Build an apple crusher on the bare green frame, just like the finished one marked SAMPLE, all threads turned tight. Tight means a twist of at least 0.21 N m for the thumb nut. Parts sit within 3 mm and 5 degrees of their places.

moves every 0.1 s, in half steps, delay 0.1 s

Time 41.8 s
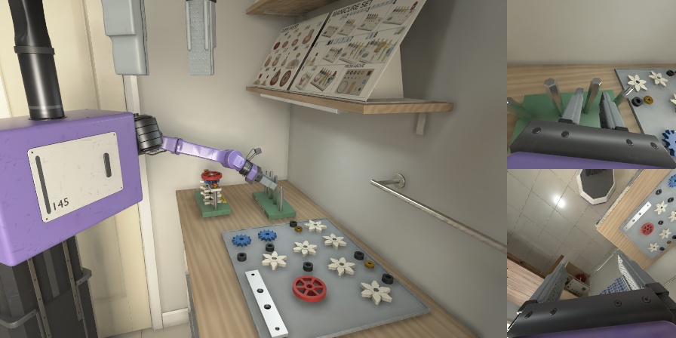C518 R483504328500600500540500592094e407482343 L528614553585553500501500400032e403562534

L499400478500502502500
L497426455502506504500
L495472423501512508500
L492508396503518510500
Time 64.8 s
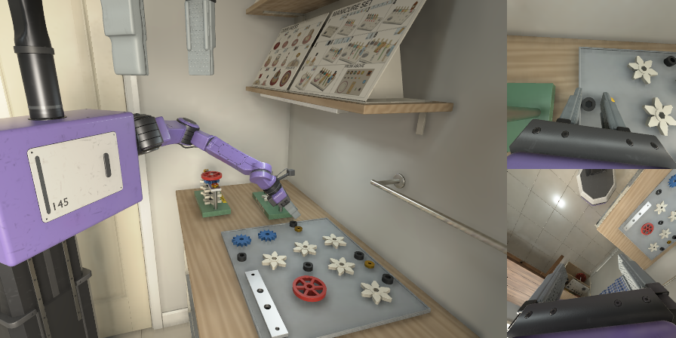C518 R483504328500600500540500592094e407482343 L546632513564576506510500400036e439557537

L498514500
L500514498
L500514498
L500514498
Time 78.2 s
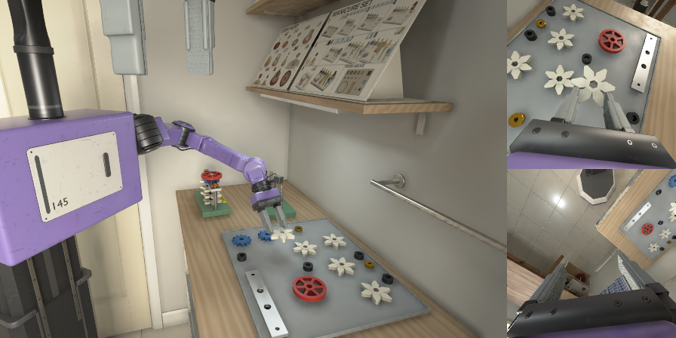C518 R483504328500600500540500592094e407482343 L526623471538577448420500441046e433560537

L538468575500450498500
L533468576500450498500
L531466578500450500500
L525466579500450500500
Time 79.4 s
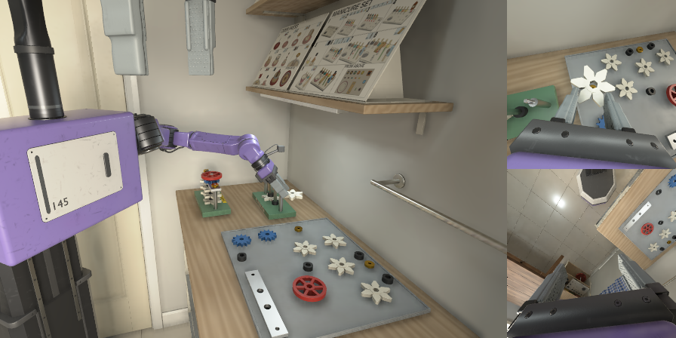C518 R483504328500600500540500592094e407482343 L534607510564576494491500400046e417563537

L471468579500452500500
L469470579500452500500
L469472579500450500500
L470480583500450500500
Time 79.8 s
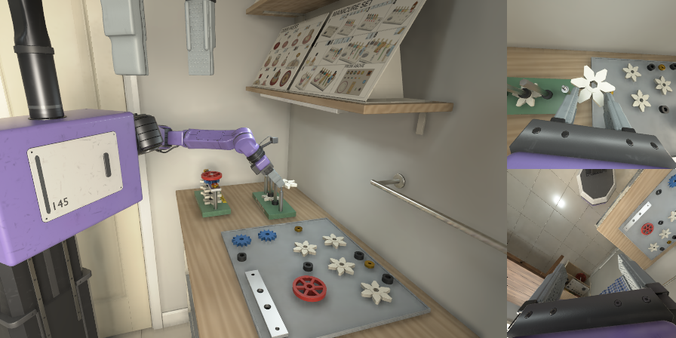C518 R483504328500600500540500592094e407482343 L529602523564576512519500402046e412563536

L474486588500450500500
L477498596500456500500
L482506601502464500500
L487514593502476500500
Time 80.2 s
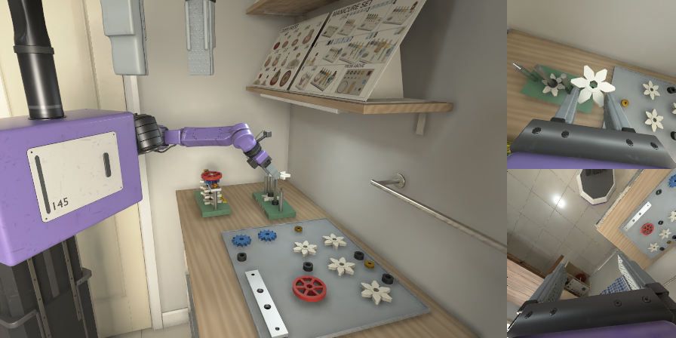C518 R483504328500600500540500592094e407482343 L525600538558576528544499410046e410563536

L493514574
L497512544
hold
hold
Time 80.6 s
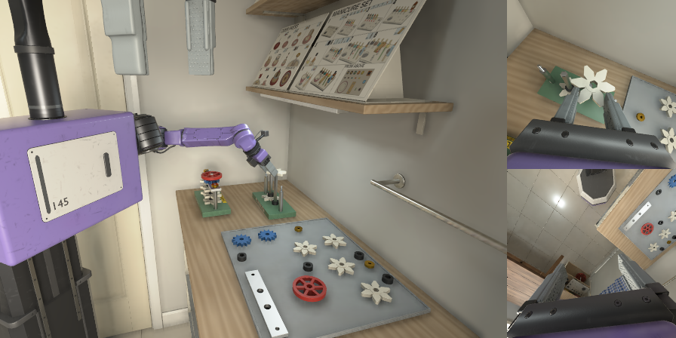C518 R483504328500600500540500592094e407482343 L524602549556576533551500414046e409564536

hold
L500500500
L500502502
L500506502
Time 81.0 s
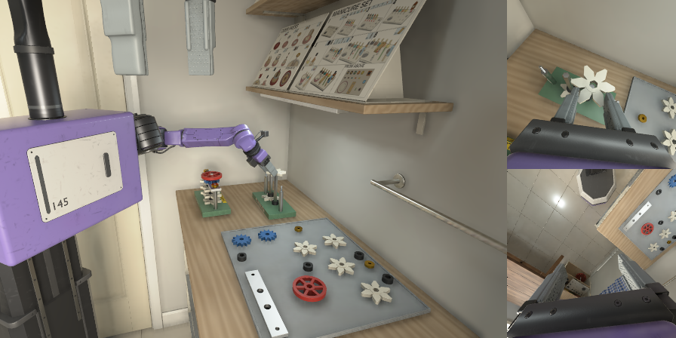C518 R483504328500600500540500592094e407482343 L524602550556576533551500414046e409564536

L500508502
L500510500
L500510500e498494502
L500510500e498494502
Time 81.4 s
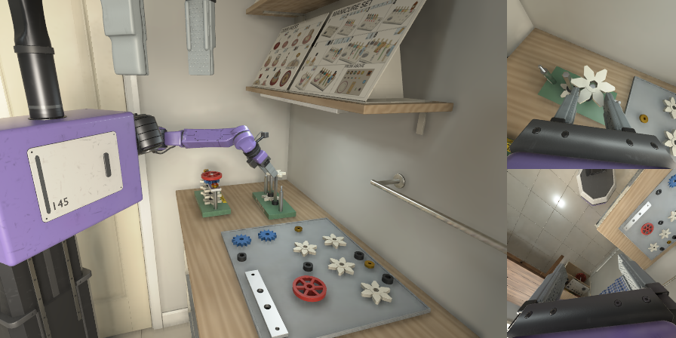C518 R483504328500600500540500592094e407482343 L524604550556576533551500414046e409564535

L500510500e502498500
L500510500e500500500
L500508500e500502500
hold
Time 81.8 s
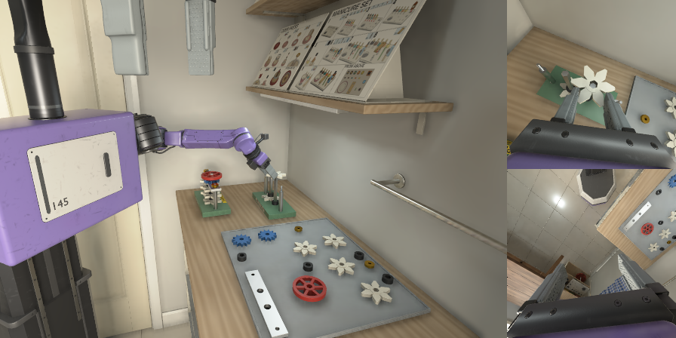C518 R483504328500600500540500592094e407482343 L524606550556576533551500414046e409564536

hold
hold
hold
L500522500
L500548500
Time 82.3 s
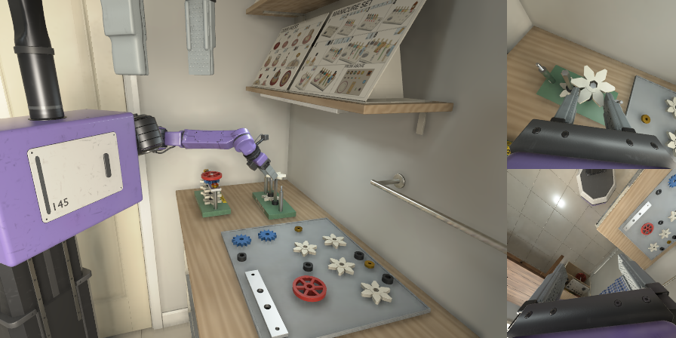C518 R483504328500600500540500592094e407483343 L524606550556576533551500414046e409564536

L500578500
L498594500
L498602498
L498600498
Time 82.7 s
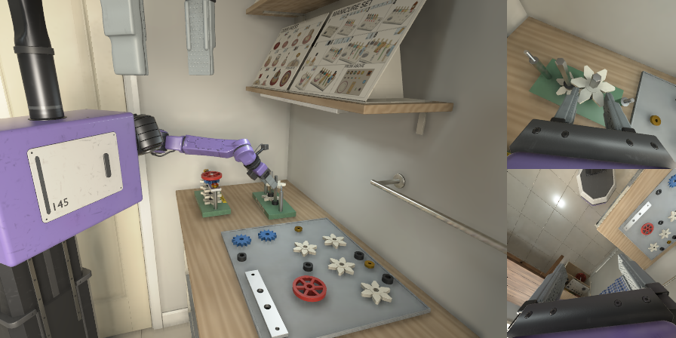C518 R483504328500600500540500592094e407483343 L524620550556576533551500414046e410567535

L498584498
L498564498
L498540500
L500520500500500500510
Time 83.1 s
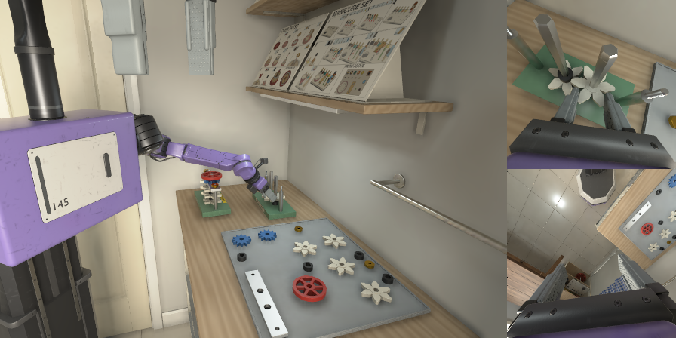C518 R483504328500600500540500592094e407483343 L524632550556576533551500414046e412571534

L500508500
hold
hold
hold
hold
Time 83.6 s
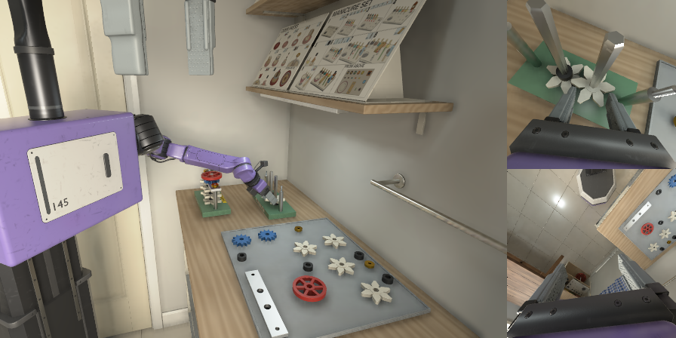C518 R483504328500600500540500592094e407483343 L524634550556576533551500414056e412571534

L500472500
L500442500
L500402500
L498378500
L500362498
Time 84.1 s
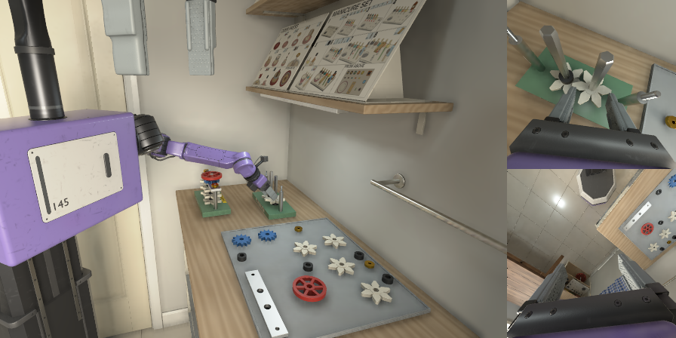C518 R483504328500600500540500592094e407483343 L524624550556576533551500414056e410567535

L502360498
L511372493
L524392485
L550436466
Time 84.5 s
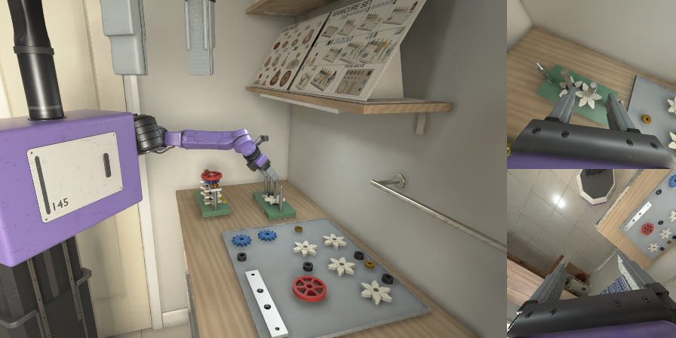C518 R483504328500600500540500592094e407483343 L524602550556576533551500414056e411562536

L576480448
L600516435
L611534428500500500497
L613540425500502500497
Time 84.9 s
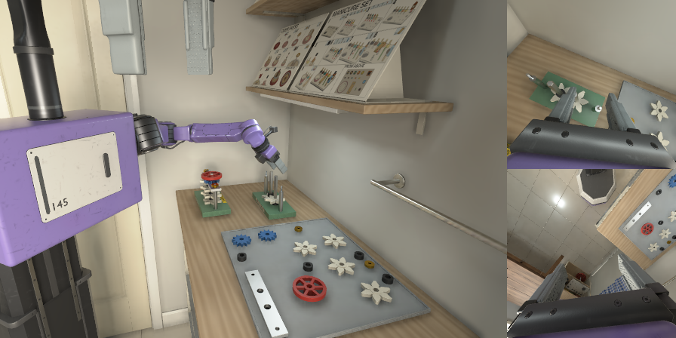C518 R483504328500600500540500592094e407483343 L537598542555576533551500414056e426559538

L612542420
L607542414
L601544407500502498495
L594544398
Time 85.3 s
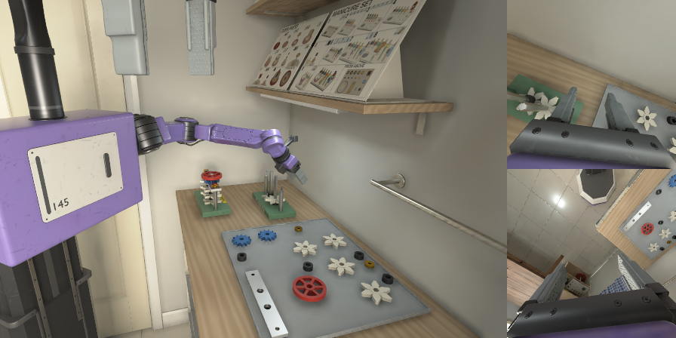C518 R483504328500600500540500592094e407483343 L555605529555577533551500414048e447553535

L587544393500502500496
L578544386
L568544381500502500497
L557544374
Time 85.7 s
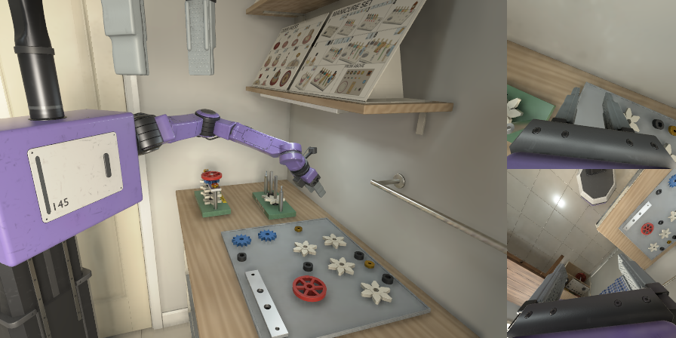C518 R483504328500600500540500592094e407483343 L569613512555577533550501414041e467545524

L549544369
L546546366
L543546368498502500500
L545548370
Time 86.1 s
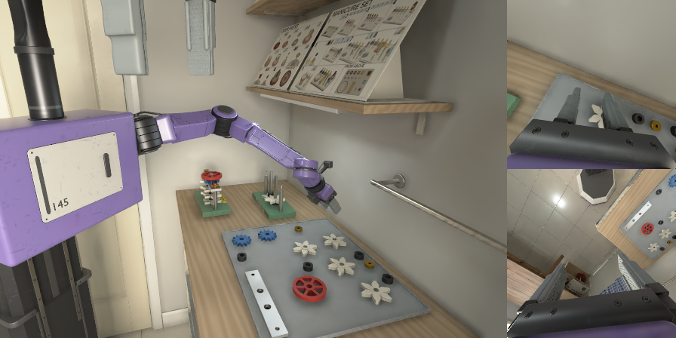C518 R483504328500600500540500592094e407483343 L578620491556576533550501413041e482543509

L549552375
L552556383
L552556395500502500500
L546550419
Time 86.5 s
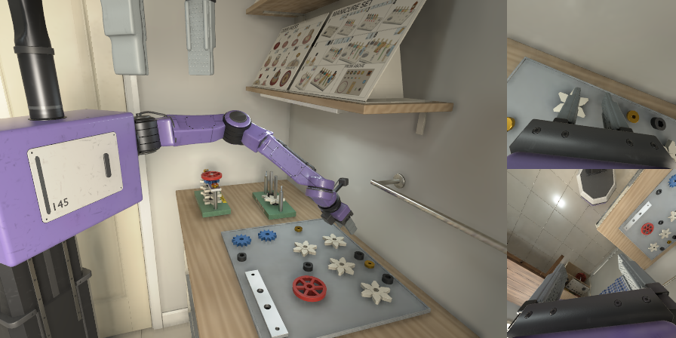C518 R483504328500600500540500592094e407483343 L586628471556577532550500413041e492549489

L537538440
L522524466
hold
hold
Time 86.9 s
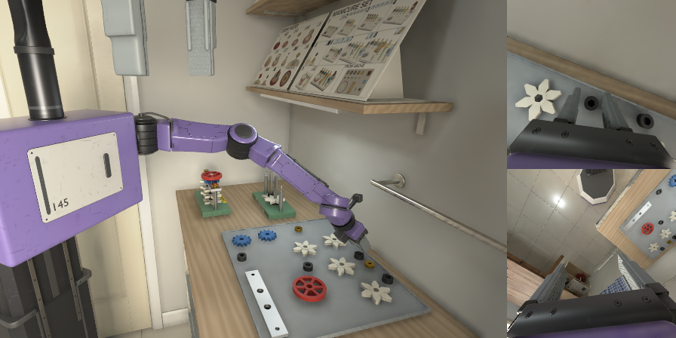C518 R483504328500600500540500592094e407483343 L592635461556577532549501413041e495555478

hold
hold
hold
hold
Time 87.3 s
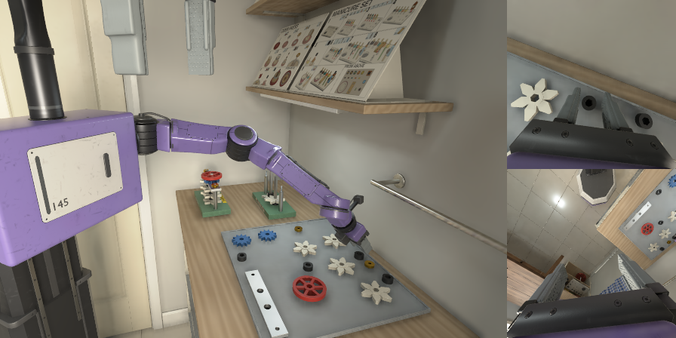C518 R483504328500600500540500592094e407483343 L592635461556577531549500413041e495555478

L500514500
L500528500
L500536500
L500534500
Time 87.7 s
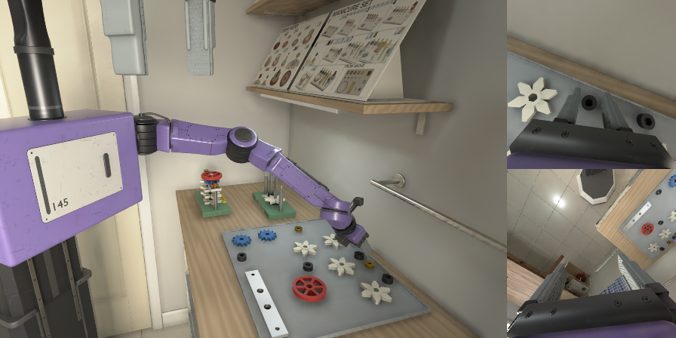C518 R483504328500600500540500592094e407483343 L592638461556577532549500413041e494557476

L500524500
L500516500
hold
hold
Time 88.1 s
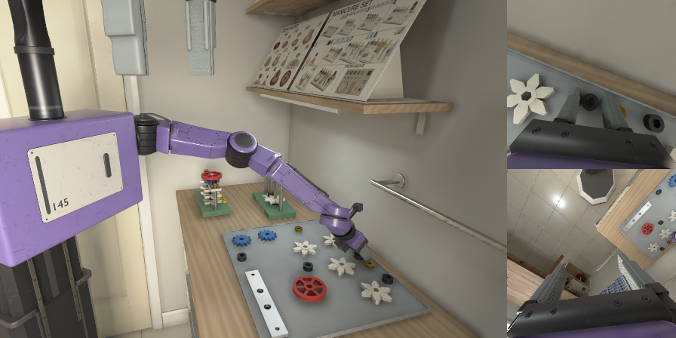C518 R483504328500600500540500592094e407483343 L592641461556577532549500413041e494559475

hold
L498500500500500500460
hold
hold
hold
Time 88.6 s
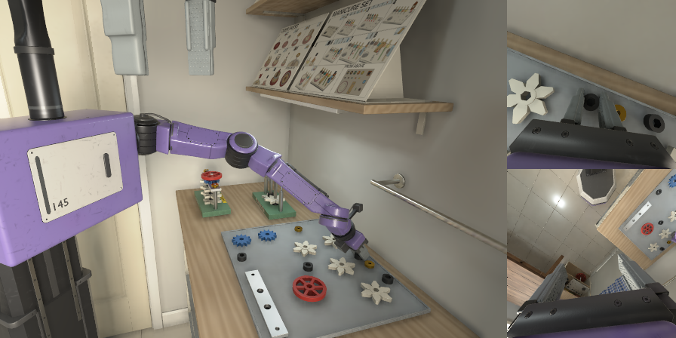C518 R483504328500600500540500592094e407483343 L592642461556577532549500413029e494559475

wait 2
L496478500
L488458497
L461452489500502500500
L429462486e490448571
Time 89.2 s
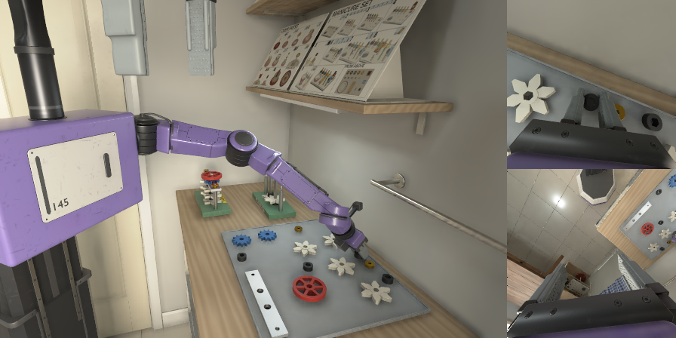C518 R483504328500600500540500592094e407483343 L591638461556576531549500413029e494555479

L407470503500504500500
L402468533500506500500
L413460570500508500500
L426454596500508502500
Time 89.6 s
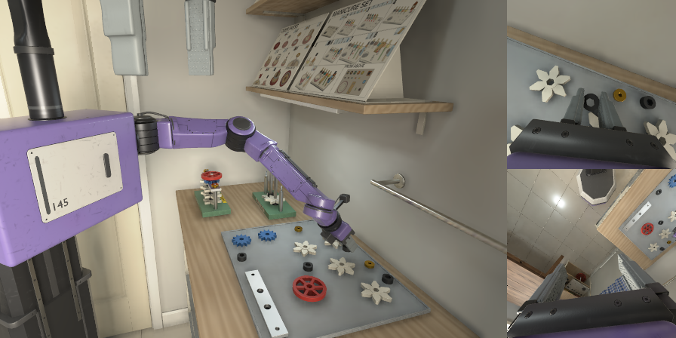C518 R483504328500600500540500592094e407483343 L577632462558576530546500411029e490546496

L437450613500508502500
L442450618500508502500
L442450618500508500500
L442450618500508500500
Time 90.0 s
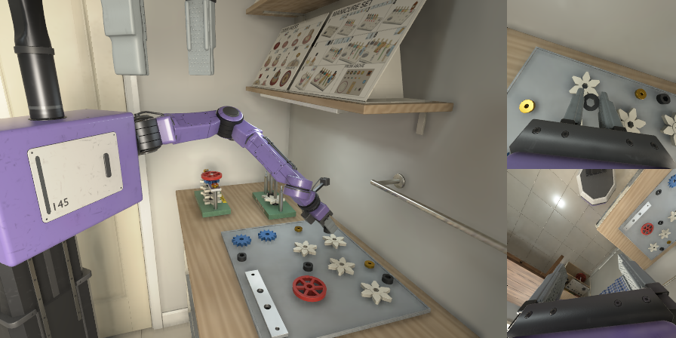C518 R483504328500600500540500592094e407483343 L567624480559577527542500409029e476543516

L442448618502508500500
L444448618502508500500
L444448618502508500500
L444448620500508500500e367556555
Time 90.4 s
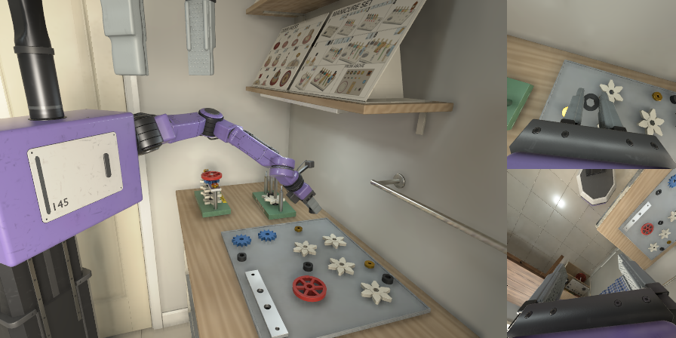C518 R483504328500600500540500592094e407483343 L557615498560576524537500407029e455550532

L444448620500508500500
L444448622500508500500
L442448622502510500500
L442450622502510500500
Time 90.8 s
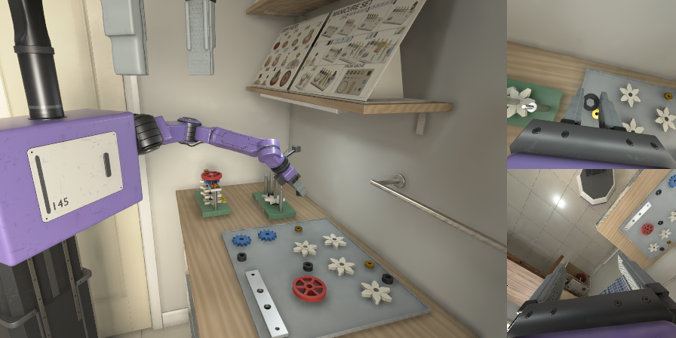C518 R483504328500600500540500592094e407482343 L548607517561577521533499405029e435558537

L442456622502508500500
L441468624500508500500
L444484620
L447500613500504500500
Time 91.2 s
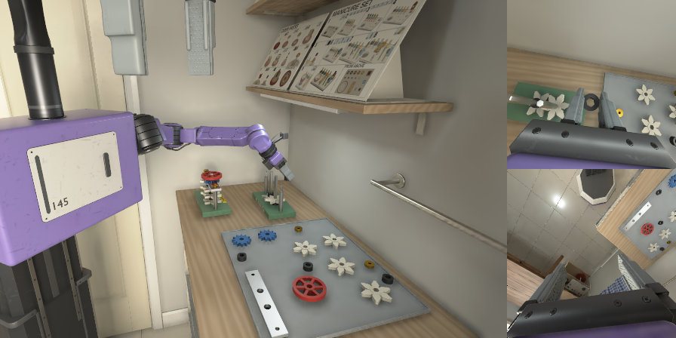C518 R483504328500600500540500592094e407482343 L539600537562577518527500404029e420562537

L455512591
L466516569
L481512540
hold
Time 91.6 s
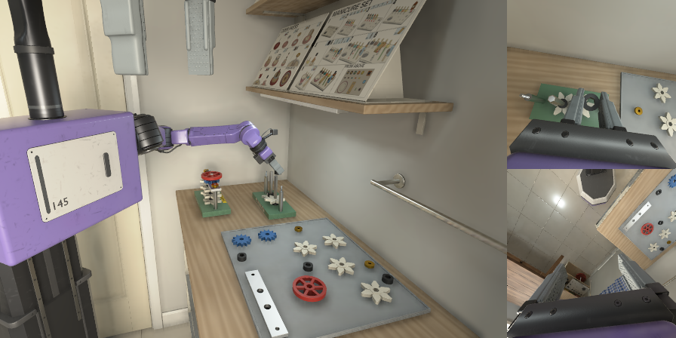C518 R483504328500600500540500592094e407482343 L532602552562577517526500404029e414564536

hold
hold
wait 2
L500502498
L500504498500502500500
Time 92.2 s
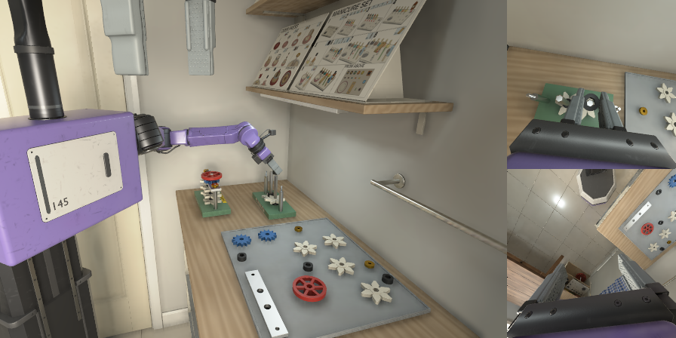C518 R483504328500600500540500592094e407482343 L531602554562576517526500404029e413564536

L500508498
L500510500
L500512500
L500512500
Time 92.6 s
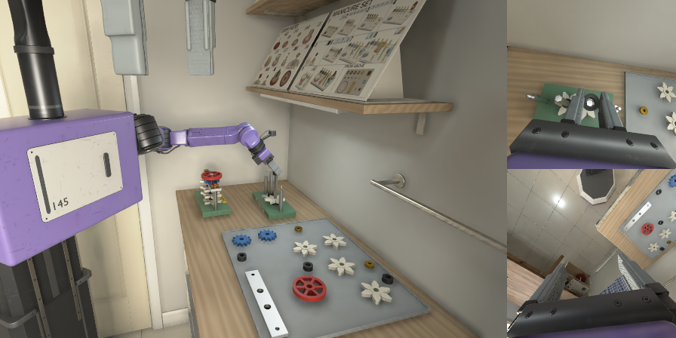C518 R483504328500600500540500592094e407482343 L531603553562576517526500403029e413565536

L500512500
L500510500
L498508500
hold
